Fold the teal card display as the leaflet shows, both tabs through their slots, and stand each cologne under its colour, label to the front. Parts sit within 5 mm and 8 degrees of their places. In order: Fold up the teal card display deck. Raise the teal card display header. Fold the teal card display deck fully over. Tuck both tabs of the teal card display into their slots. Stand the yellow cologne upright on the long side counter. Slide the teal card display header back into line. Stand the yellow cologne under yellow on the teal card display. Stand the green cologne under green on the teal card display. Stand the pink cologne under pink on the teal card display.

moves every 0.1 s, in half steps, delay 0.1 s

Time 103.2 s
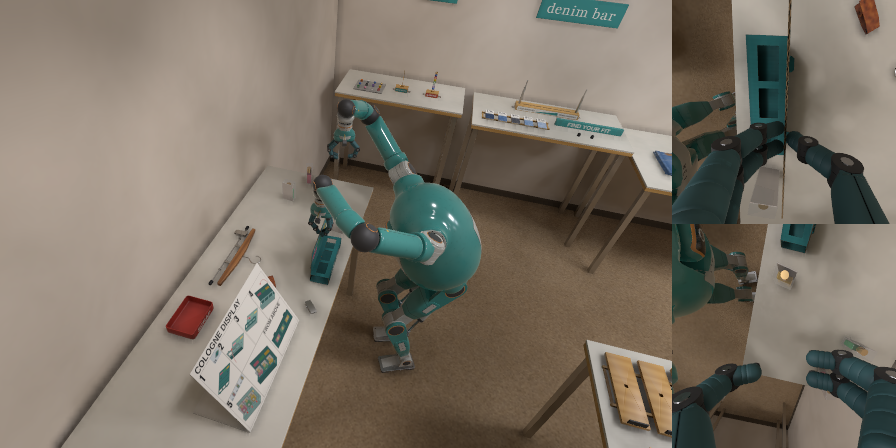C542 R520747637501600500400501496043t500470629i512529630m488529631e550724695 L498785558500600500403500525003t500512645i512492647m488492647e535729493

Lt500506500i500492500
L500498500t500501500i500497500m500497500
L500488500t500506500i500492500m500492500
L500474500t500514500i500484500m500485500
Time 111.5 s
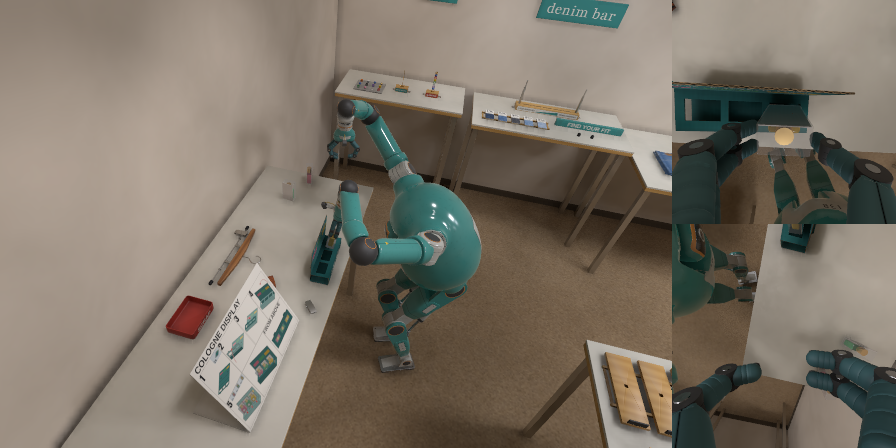C542 R520747637501600500400501496043t500470629i512529630m488529631e550724695 L513788567484598514523490597053t500536646i512465647m488465646e534738485

L496508504496500496500
L496504504
L498500502
hold
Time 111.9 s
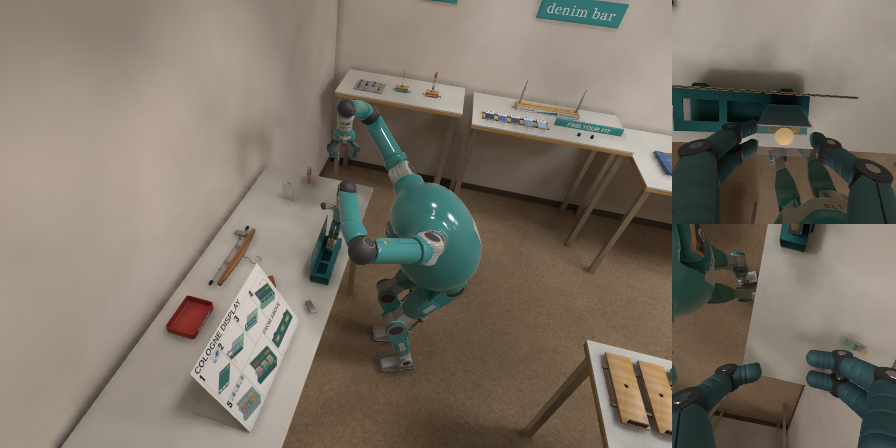C542 R520747637501600500400501496043t500470629i512529630m488529631e550724695 L513790567486598512523492597053t500536646i512465647m488465646e533738487

hold
L496502504496500494500
L490508506494500490500
L486512510492502488500
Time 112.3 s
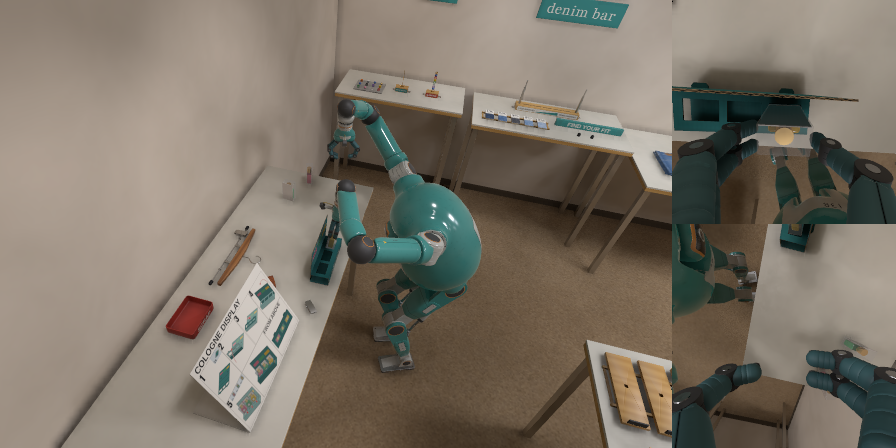C542 R520747637501600500400501496043t500470629i512529630m488529631e550724695 L512790568488599510523493597053t500536646i512465647m488465646e533738488

L482514515488502488500
L484518516488500488500
L488520512488500488500
L492522504492500492500
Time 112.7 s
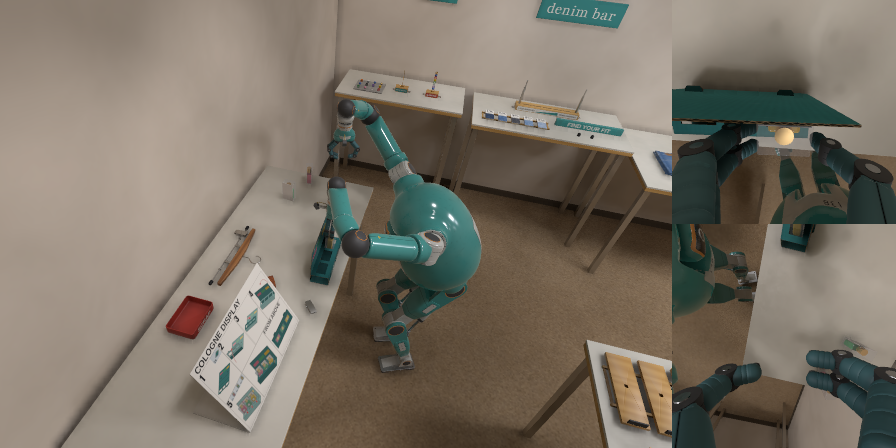C542 R520747637501600500400501496043t500470629i512529630m488529631e550724695 L509794571498600502523499597053t500536646i512465647m488465646e528740496

L496522502
L500520500
L502514500
L500508500
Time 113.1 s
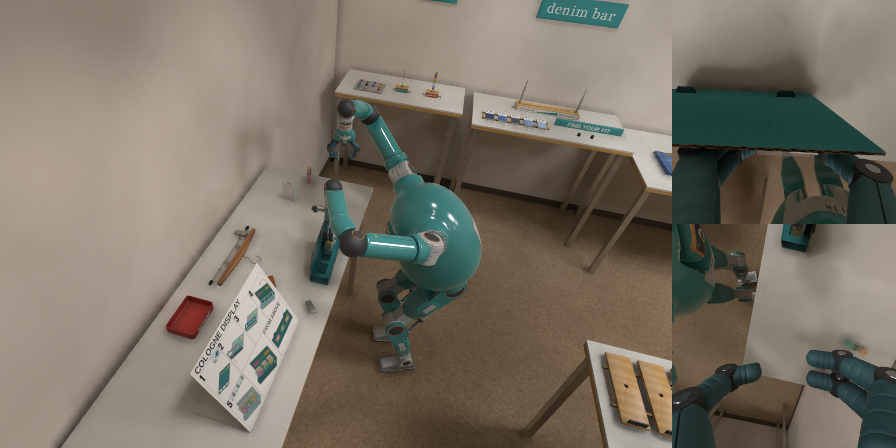C542 R520747637501600500400501496043t500470629i512529630m488529631e550724695 L509798571500600499523501597053t500536646i512465647m488465646e526742498

hold
hold
L500500500t500492498i500506499m500506499
L500502500t500497500i500502500m500502500
Lt500501500i500499500m500499500
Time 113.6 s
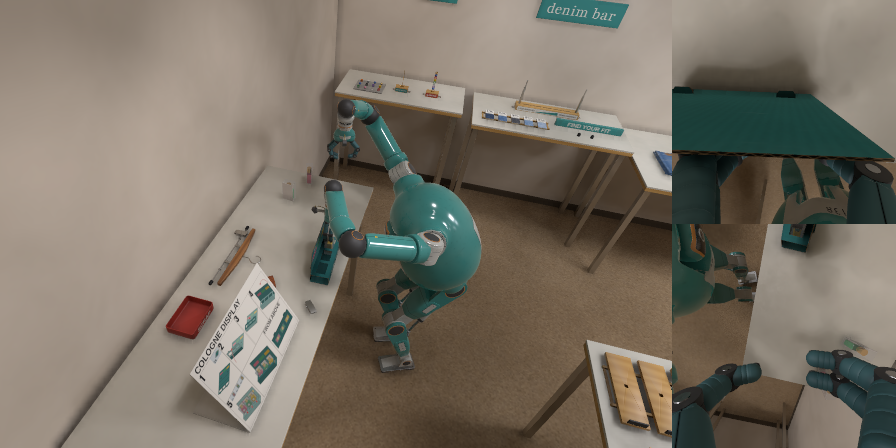C542 R520747637501600500400501496043t500470629i512529630m488529631e550724695 L509799571500600500523500597054t500536646i512465647m488465646e526743498

Lt500502500i500498500m500498500
Lt500503500i500497500m500497500
hold
Lt500502500
Rt500495506i500506506m500506505
Rt500484513i500519514m500519513
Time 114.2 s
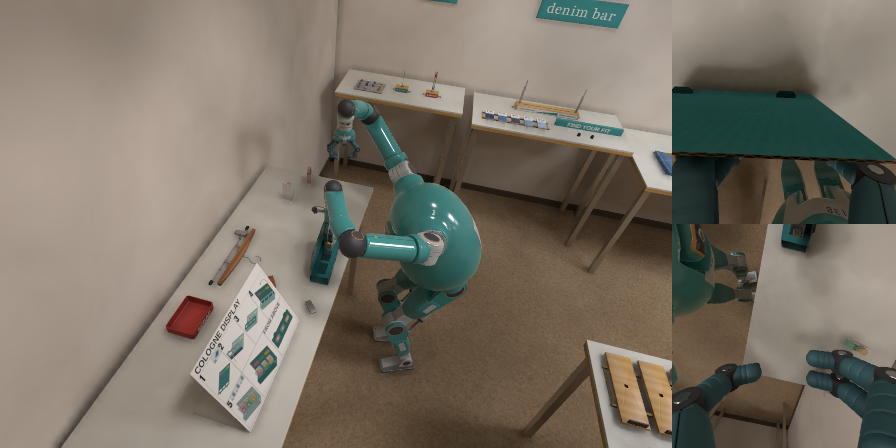C542 R520747637501600500400501496043t500469630i512529631m488529631e550724695 L509799571500600500523501597061t500540646i512462647m488462647e526743498

Rt500471516i500534516m500534516
Rt500465510i500536509m500536509
Rt500474503
Rt500484499i500511499m500511499
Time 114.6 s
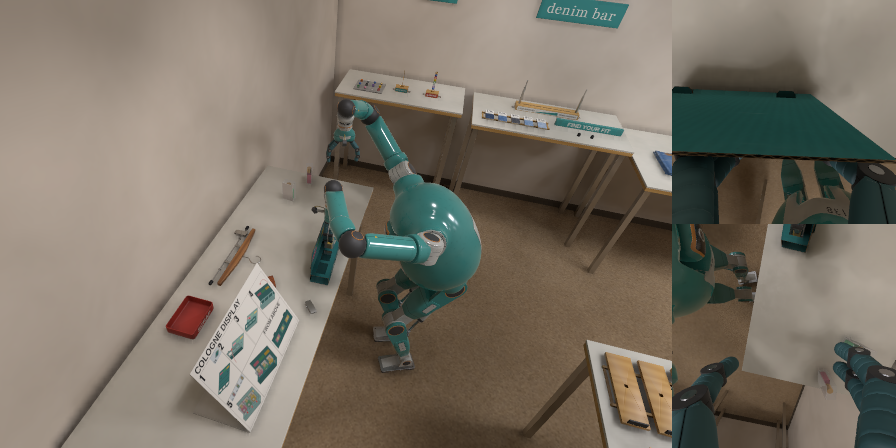C542 R520747637501600500400501496116t500435647i512568647m488568647e550724695 L509799571500600499523501597061t500540646i512462647m488462647e526743498

hold
hold
R488500504t500505500i500495500m500495500 L500488500
R470500511t500512500i500487500m500487500 L502476498e508480500
R447498520t500512500i500488500m500487500e494496492 L504466492
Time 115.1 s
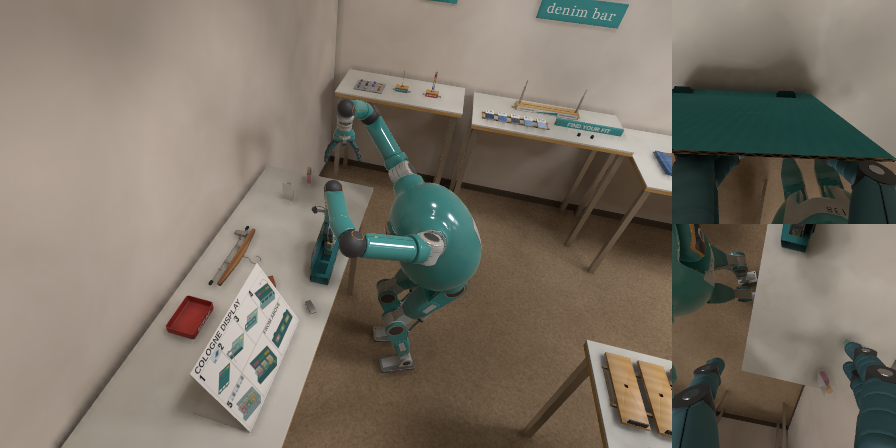C542 R519747638501600500400501496126t500426646i512572647m488572646e550724695 L509799571500600499523501597061t500540646i512462647m488462647e526743498

R425498528t500510500i500489500m500488500e492492486 L505458482
R411498533t500507500i500490500m500495500e485492482 L515450464
R405500535500502500500t500505500i500495500m500495500e475494477 L522448443
R407500533500506502500t500505499i500496500m500495500e469496471 L526450435
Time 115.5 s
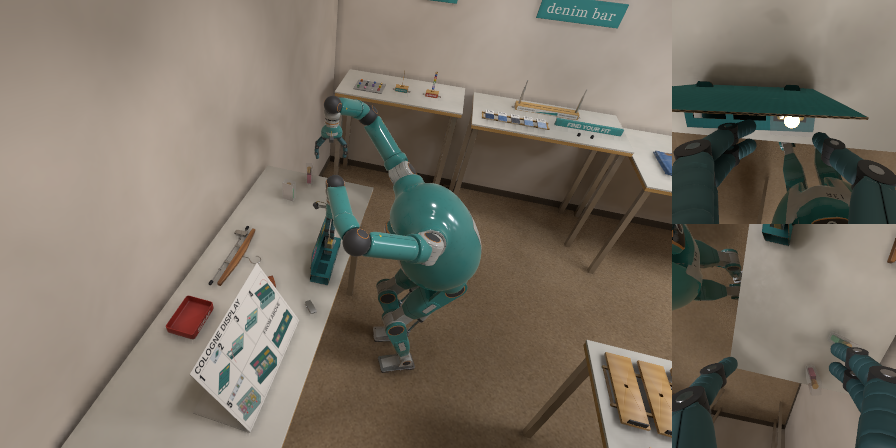C542 R504747643501600499400501496100t500440646i512557647m488557647e547723692 L510790567500600499523501597061t500540646i512462647m488462647e530737494

R409508533502512502500t500497500m500496500e467500469 L528454429
R419530530502516502500t500506501i500490500m500491501 L530460425
R431550526500518502500t500503500i500499500m500499500 L532468421
R443564522500518502500t500508500i500495500m500495500 L534478417500500498500
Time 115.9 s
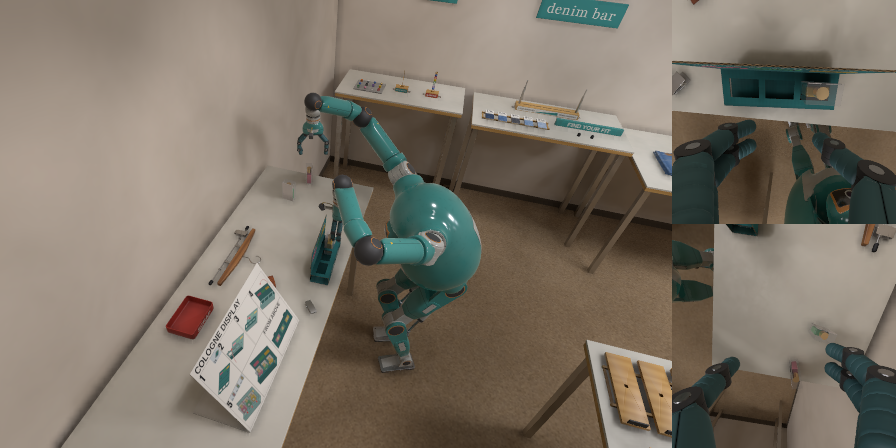C542 R485749650501600500400501504092t500443646i512551647m488552647e540724686 L516779551499600500523500597061t500540646i512462647m488462647e539734481

R449568520500516502500t500500499i500504500m500503500 L533480413
R452568517500516502500i500503500 L533482413
R452568517500516502500m500503500 L534484415
R452568517500516500500 L534486415e576508444
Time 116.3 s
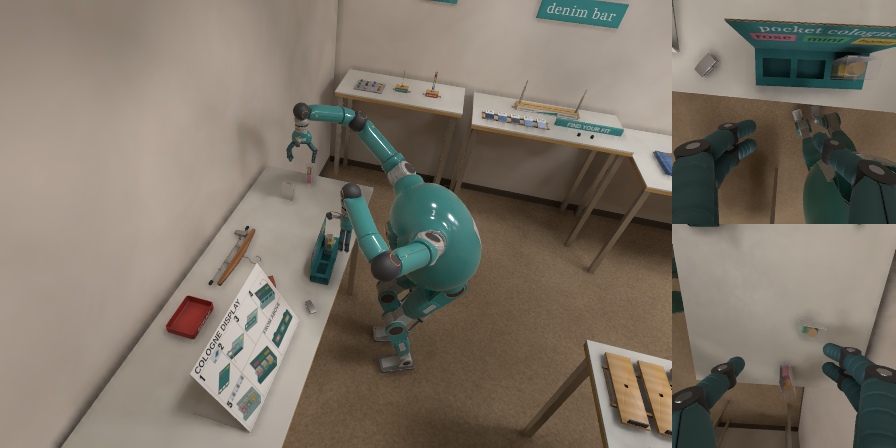C542 R473763655501600499401501517087t500447646i512551647m488551647e536729686 L524774532500600500523500597061t500540646i512462647m488462647e552736466

R452568517500514500500 L532486421
R454566517502514502500e480518489 L524490441
R456562515502514502500 L515494464
R466546511500510502500 L505496482
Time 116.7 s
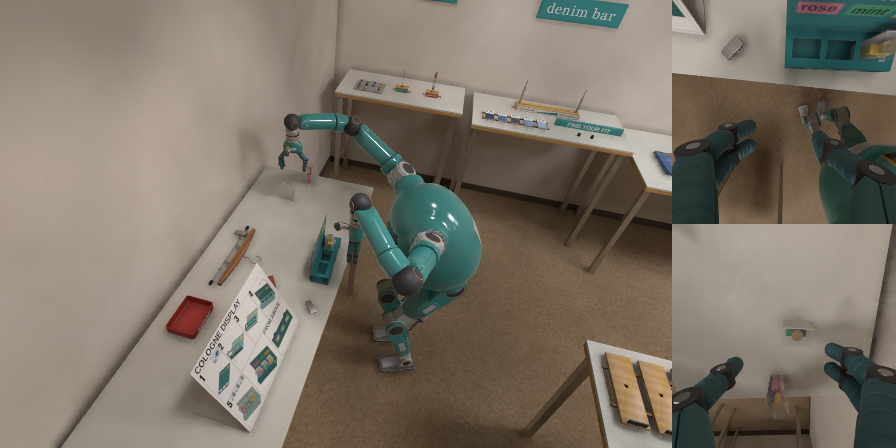C542 R463778659501600500404501528089t500446646i512552647m488552647e531735684 L530772516500600500523500597061t500540646i512462647m488462647e567738455

R476534509500506500500 L502498494500500500500
R488516504500504500500 L500500500
hold
hold
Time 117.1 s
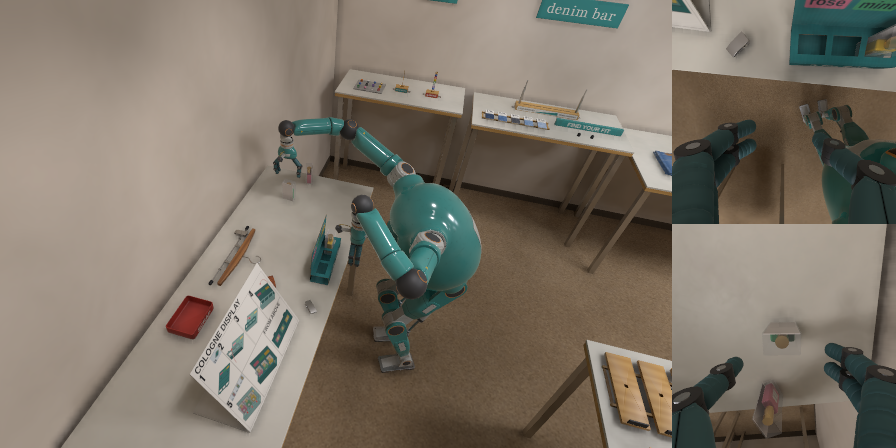C542 R457786661501600500406501534089t500446646i512552647m488552647e527738682 L531771513500600500523500597061t500540646i512462647m488462647e570739454

hold
hold
R502508498500502500500t500504500i500499500
R504520496500506500500t500507500i500497500m500497500
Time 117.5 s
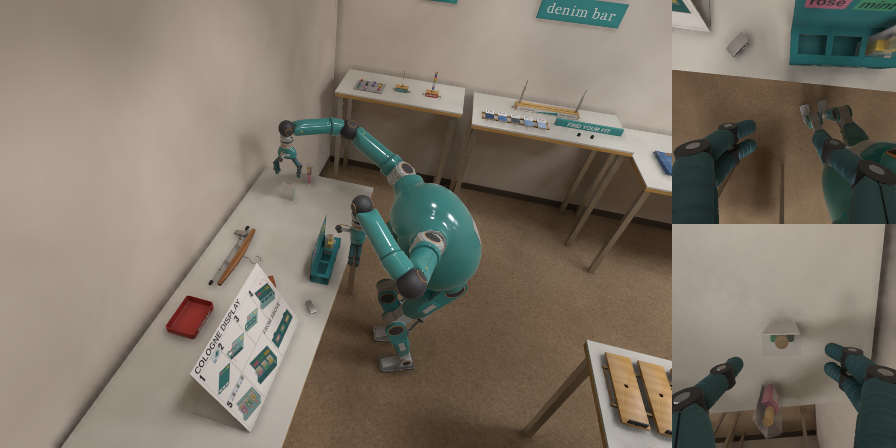C542 R457786661500600500406500534089t500446645i512552647m488552647e527738682 L531771513500600500523500597061t500540646i512462647m488462647e570739454

R504534496500508500500i500496500m500496500
R504542496500506500500t500503500i500495500m500496500
R502542496500504500500i500496500m500496500
R500536498i500497500m500496500
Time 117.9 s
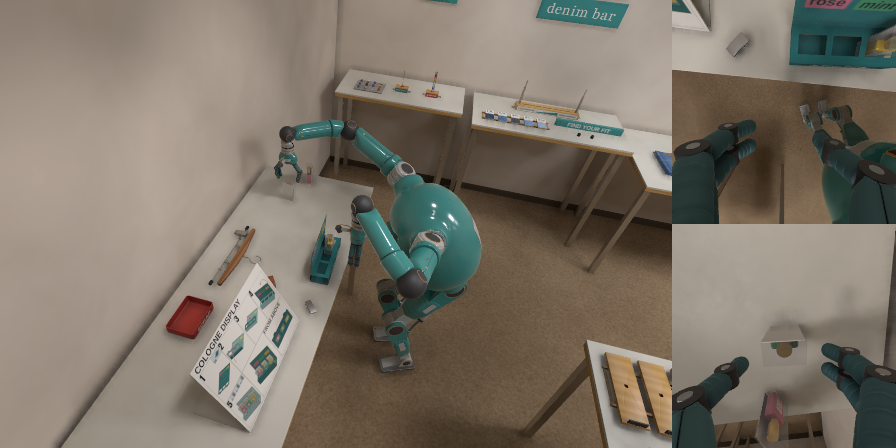C542 R458794660500600500408500538079t500452645i512548647m488549647e528740684 L531771513500600500523500597061t500540646i512462647m488462647e570739454

R500528500t500499500m500499500
R500522500t500504500i500495500m500496500
Rt500500501i500499500m500499500
R500504500t500504500i500496500m500496500
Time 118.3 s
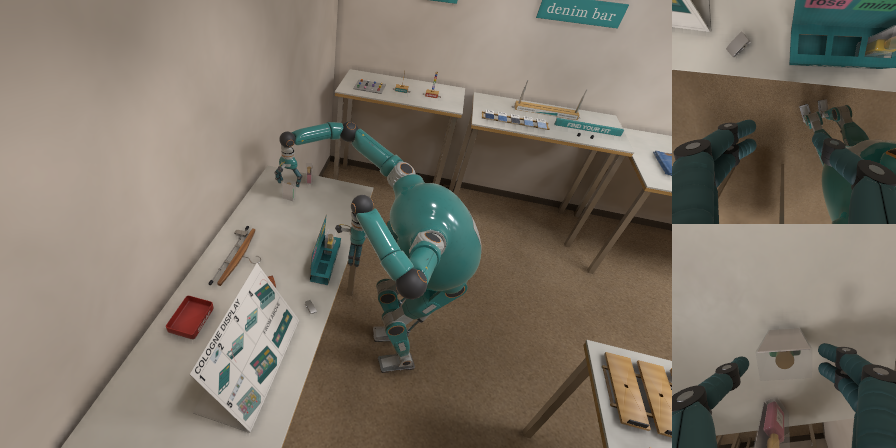C542 R458799660500600500408500539074t500454646i512544647m488545647e527742685 L531771513500600500523500597061t500540646i512462647m488462647e570739454

R500500500t500499500i500502500m500501500
Rt500503500i500495500m500495500
Rt500504500i500495500
Rm500495500
Rt500504500i500495500m500495500
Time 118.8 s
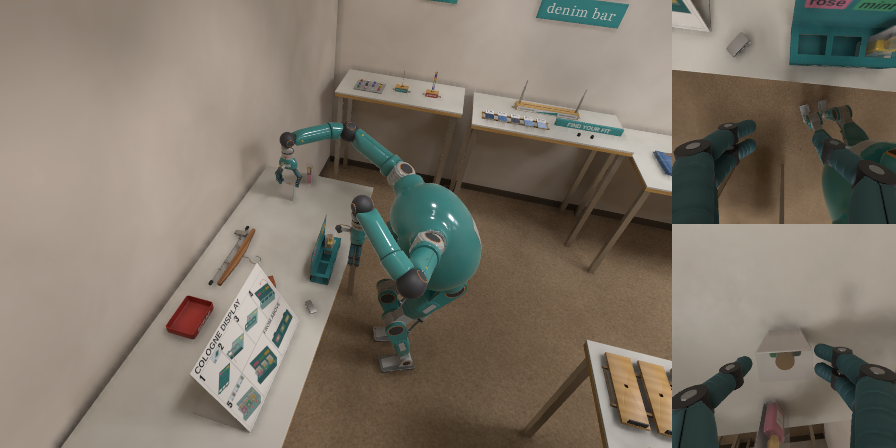C542 R458799660500600500408500539067t500457646i512540647m488541647e528742685 L531771513500600500523500597061t500540646i512462647m488462647e570739454

Rt500505500i500495500m500495500
Rt500505500i500495500m500495500
Rt500505500i500495500m500495500
Rt500505500i500495500m500495500
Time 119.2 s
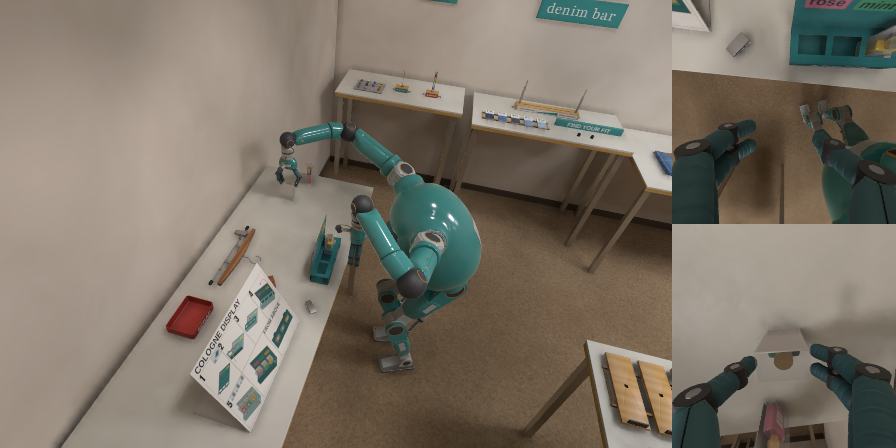C542 R458799660500600500408500539057t500462646i512535647m488536647e528742685 L531771513500600500523500597061t500540646i512462647m488462647e569739454

Rt500502499i500499499m500499499
Rt500506499i500496499m500496499
Rt500510498i500493499m500493499
Rt500511498i500492499m500492499
Ri500491499m500491499
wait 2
R500486500t500511498
R500468500
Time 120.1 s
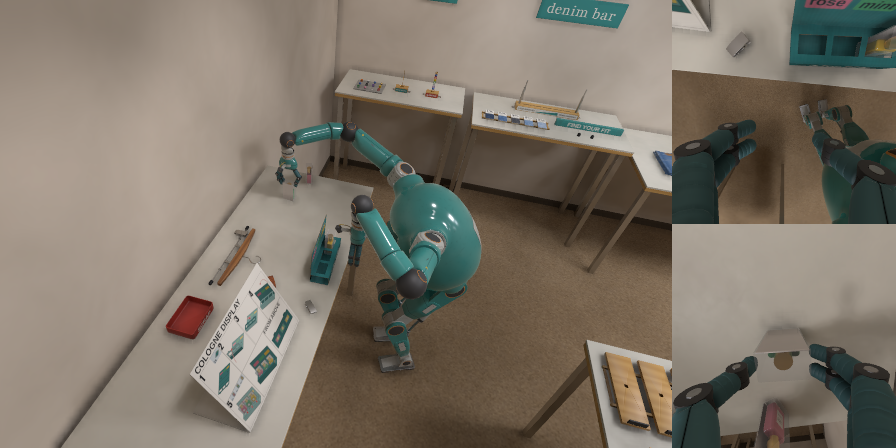C542 R458799660500600500408500539054t500464645i512534647m488534647e528742685 L531771513500600500523500597061t500540646i512462647m488462647e570739454

R502448494498502500500
R508434484498506500500e506470488
R519434461500516502500
R532442437500524504500
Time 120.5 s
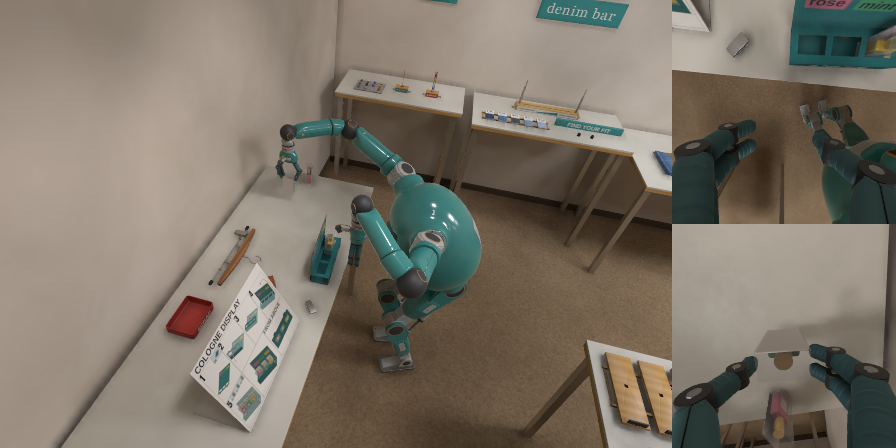C542 R459787657500600499409500542054t500464645i512534647m488534647e528738684 L531771513500600500523500597061t500540646i512462647m488462647e570739454

R540450423498528504500
R542452417498532504500
R543456413498532504500e509466482
R543456413498532504500e507464476
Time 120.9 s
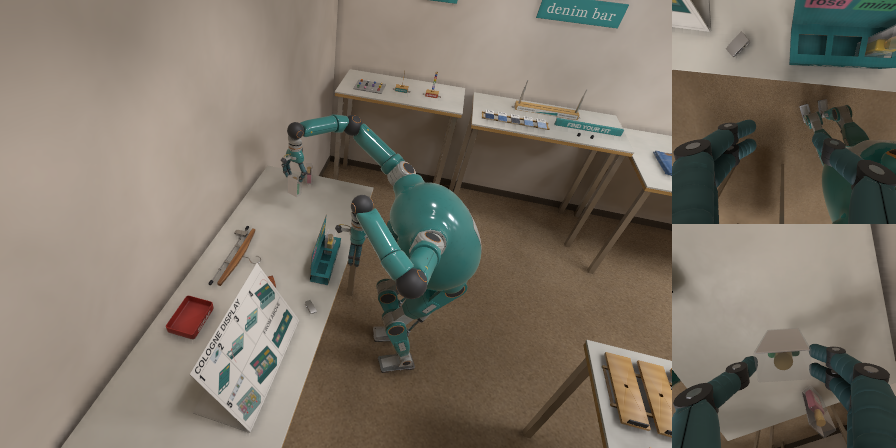C542 R467777640496600499421498561054t500464645i512534647m488534647e531732682 L531771513500600500523500597061t500540646i512462647m488462647e570739454

R544454415498532504500e505466472
R542456417498532504500e503466466
R542456417498532504500e503466462
R541456413498534504500e505462454
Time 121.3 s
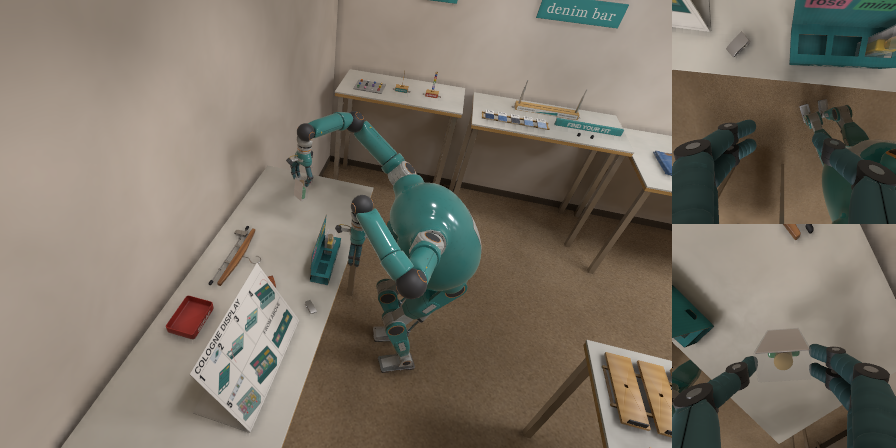C542 R477767622492600499438496578054t500464645i512534647m488534647e532724676 L531771513500600500523500597061t500540646i512462647m488462647e570739454

R541456413498534504500e505462450
R544456415500532506500e496474446
R543458413500532506500
R543464413500534504500
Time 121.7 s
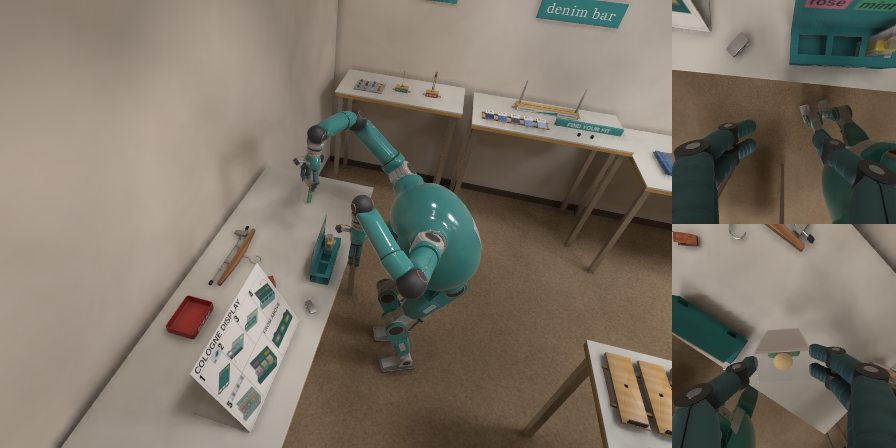C542 R486758603488599501459494591054t500464645i512534647m488534647e532717665 L531771513500600500523500597061t500540646i512462647m488462647e569739454

R545468409500534504500e500474428
R545480409500534506500e498482424
R545490407502534506500
R545496407502536504500
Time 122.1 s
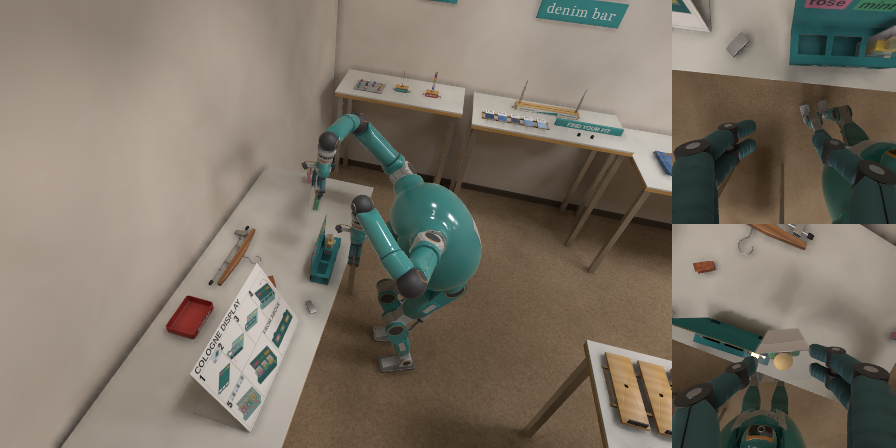C542 R496752583485599505483493598054t500464645i512534647m488534647e532711649 L531771513500600500523500597061t500540646i512462647m488462647e570739454

R547498405502536506500
R547504405502534506500
R543514409502532504500
R542532417502528502500e506516416
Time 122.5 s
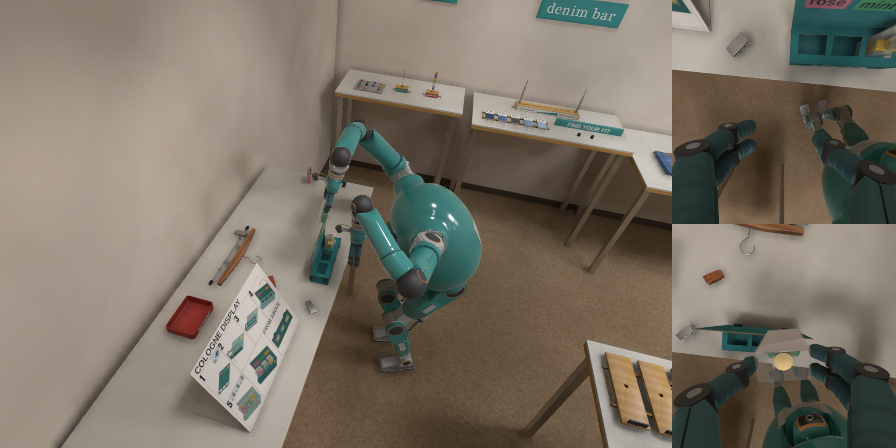C542 R506753562484598511510490599054t500464645i512534647m488534647e535708629 L531771513500600500523500597061t500540646i512462647m488462647e569739454

R532558435500518502500
R523582453500508502500
R511590474e473536483
R504586486e464542495
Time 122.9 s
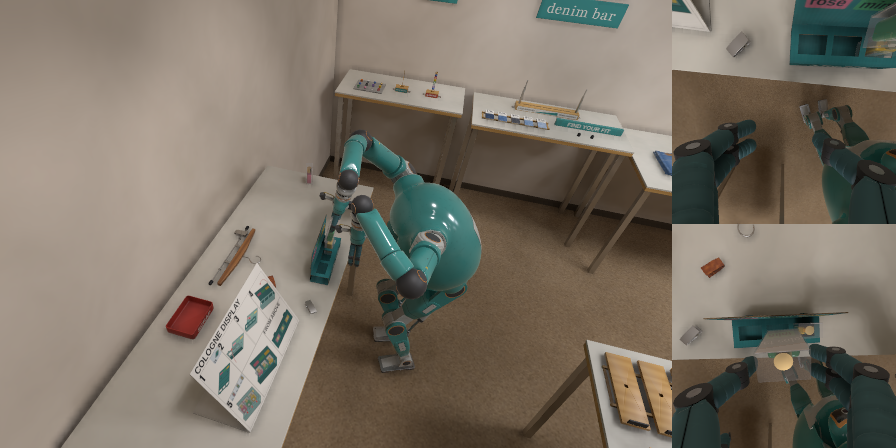C542 R512767549484598514521489597054t500464645i512534647m488534647e535712615 L531771513500600500523500597061t500540646i512462647m488462647e570739454

R490572498
R480558505
R482544505
R494530502
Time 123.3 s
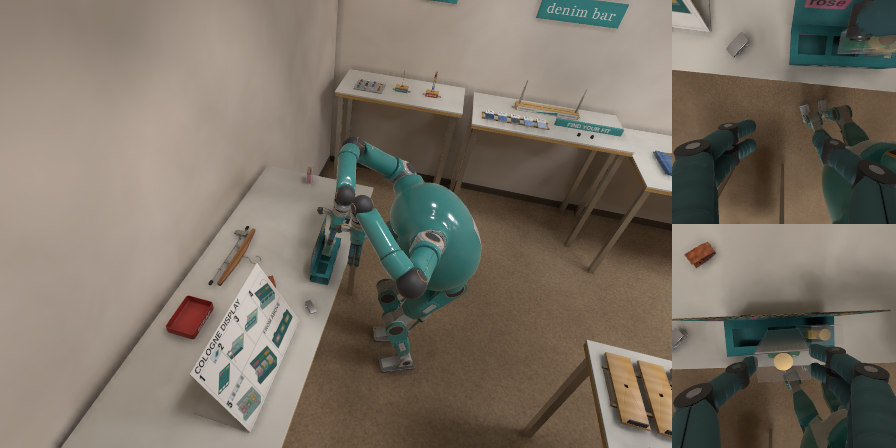C542 R509782549484598514521489597054t500464645i512534647m488534647e528720614 L531771513500600500523500597061t500540646i512462647m488462647e570739454

R500516500
hold
hold
R496504504500502500500
R494508504500504500500
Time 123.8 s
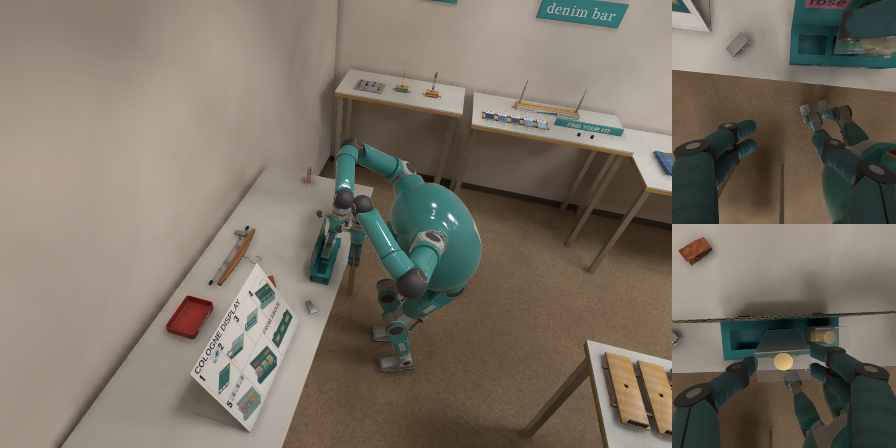C542 R509785549484598514521490597054t500464645i512534647m488534647e527722614 L531771513500600500523500597061t500540646i512462647m488462647e570739454

R496512502
R500512500
R502508498
R504504496
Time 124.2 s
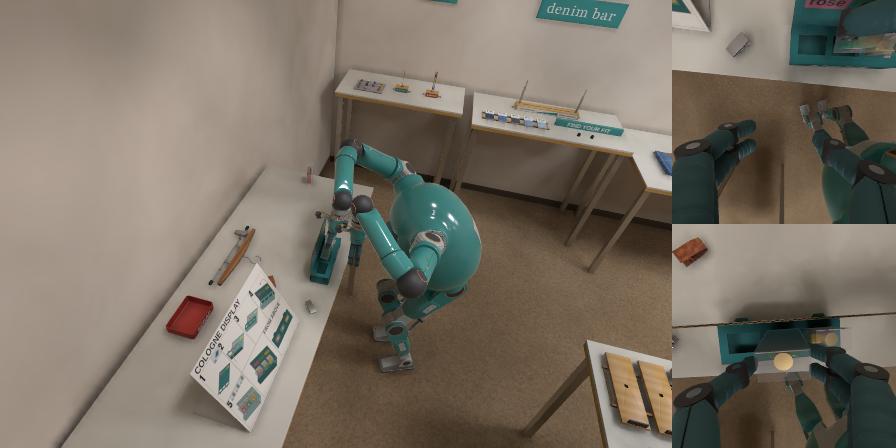C542 R508787549484598514523489597054t500464645i512534647m488534647e526723615 L531771513500600500523500597061t500540646i512462647m488462647e570739454

R504504496
R504502494
R504502494
R504502496
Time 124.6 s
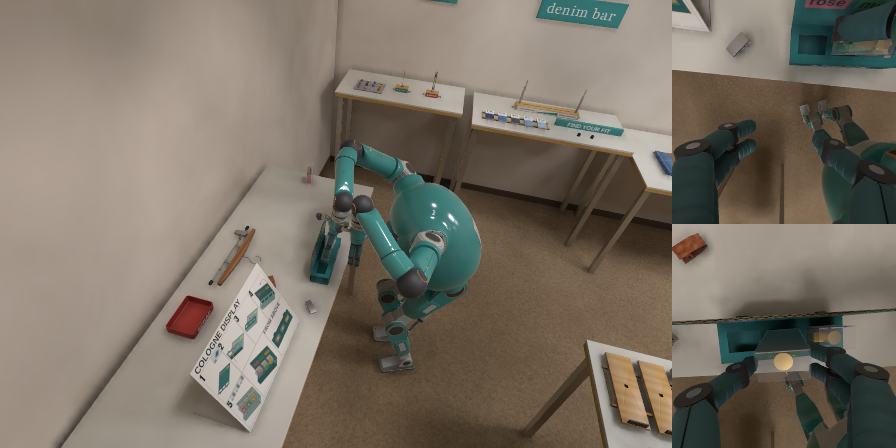C542 R509788548484598514523489597054t500464645i512534647m488534647e526723614 L531771513500600500523500597061t500540646i512462647m488462647e570739454

R500506502498500498500
R496508504496500496500
R496504504496500496500
hold
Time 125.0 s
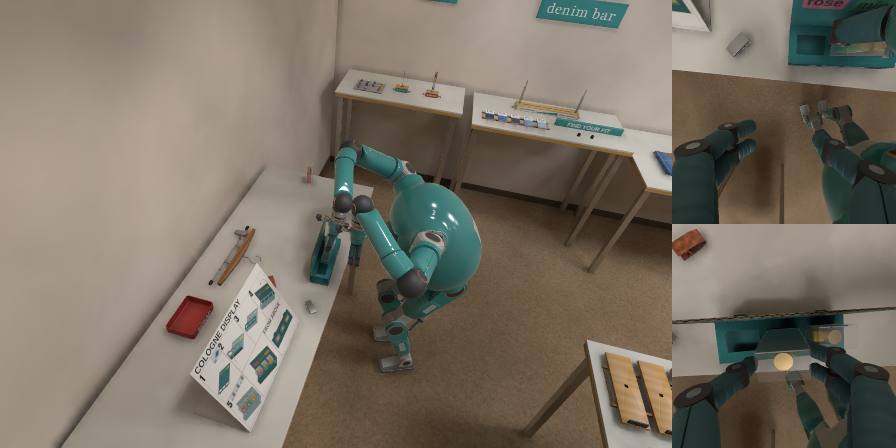C542 R509790548486598513523491597054t500464645i512534647m488534647e525724614 L531771513500600500523500597061t500540646i512462647m488462647e570739454

hold
hold
R494504500498500496500
R490508502494502492500
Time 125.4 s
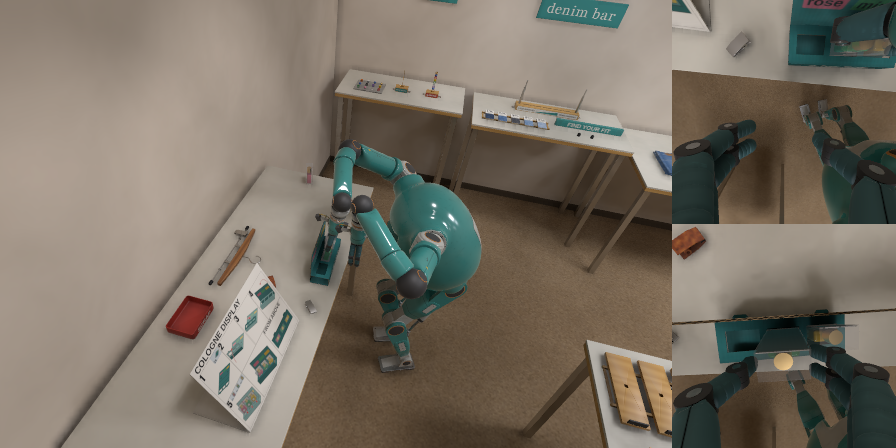C542 R509790548487598512523491597054t500464645i512534647m488534647e525724615 L531771513500600500523500597061t500540646i512462647m488462647e570739454

R484510508492502488500
R482512511492500486500
R482518509494500484500
R486520504496500484500
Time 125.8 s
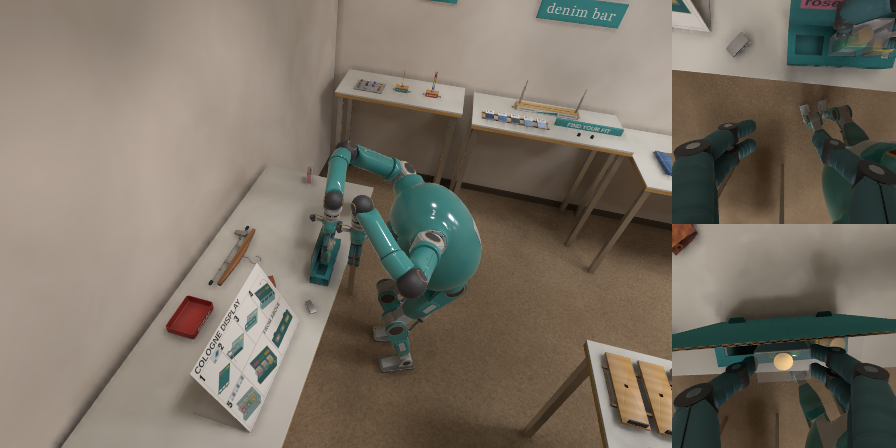C542 R506792550496600506523495597054t500464645i512534647m488534647e521728619 L531771513500600500523500597061t500540646i512462647m488462647e570739454

R492522504
R498522502
R502518502
R502514500
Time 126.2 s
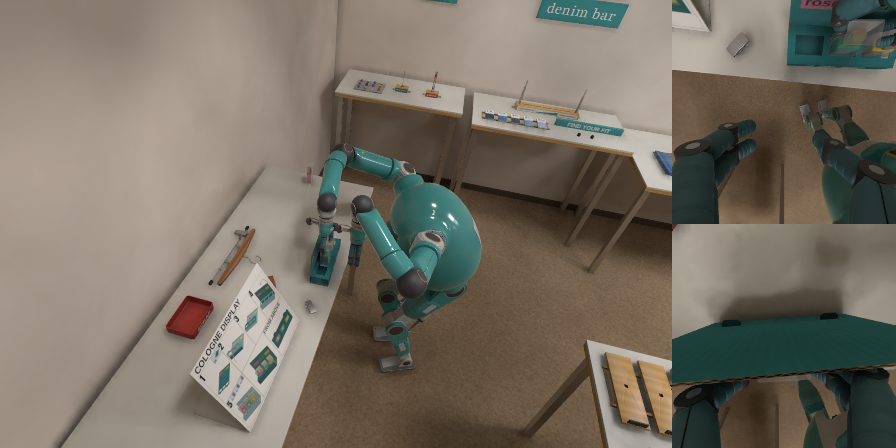C542 R504797550502600505523495597054t500464645i512534647m488534647e519732620 L531771513500600500523500597061t500540646i512462647m488462647e570739454

R500508500
hold
hold
R500502498t500505499i500496499m500496499
R498502496t500501500i500499500m500499500
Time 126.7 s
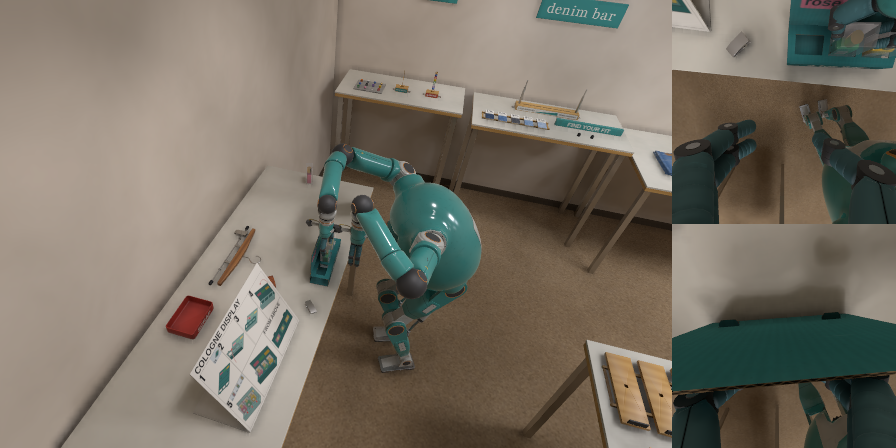C542 R505799550501600505523495597054t500464645i512534647m488534647e518733620 L531771513500600500523500597061t500540646i512462647m488462647e570739454

Rt500499500i500501500m500501500
Rt500497500i500503500m500503500
Rt500497500i500503500m500503500
hold
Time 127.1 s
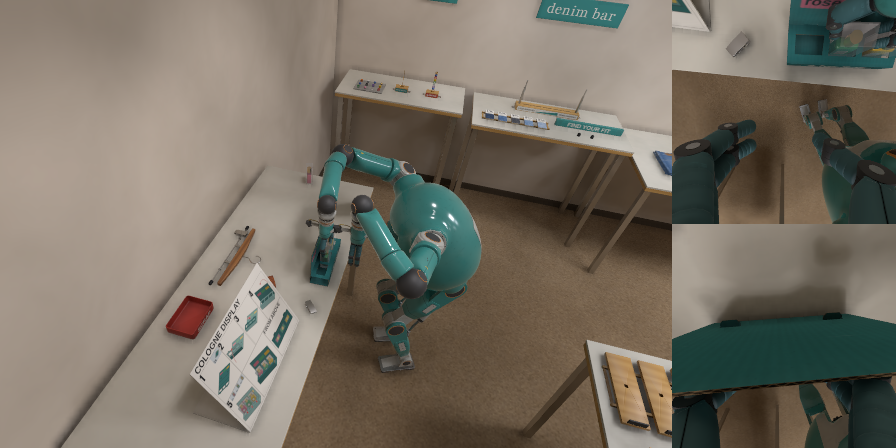C542 R504799550501600505523495597058t500462645i512537647m488537647e518733620 L531771513500600500523500597061t500540646i512462647m488462647e570739454

Rt500499500
R500496500
R500484500498500500500m500502500
R502468500496500500500t500494500i500508500m500508500
R500450502t500486500i500515500m500514500
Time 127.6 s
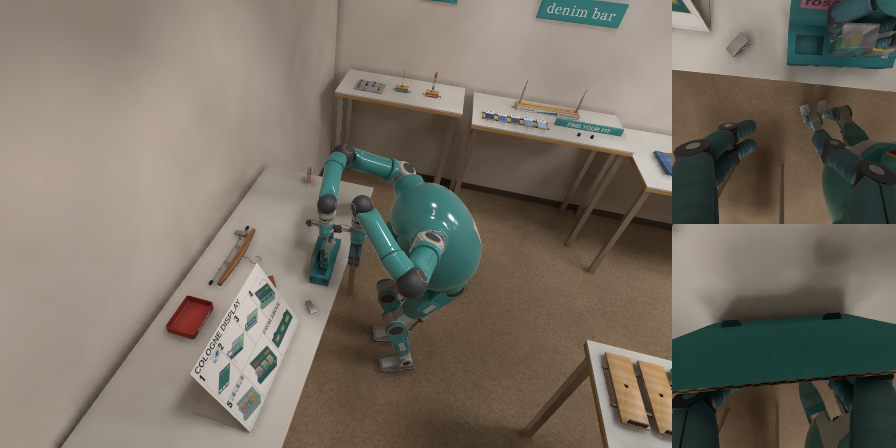C542 R504798550501600505523495597061t500460645i512538647m488539647e518733620 L531771513500600500523500597061t500540646i512462647m488462647e570739454

R498432504498502500500i500513500
R498412508498506500500e522460509
R495412526500516500500e523456521
R490434560500534500500e514462554
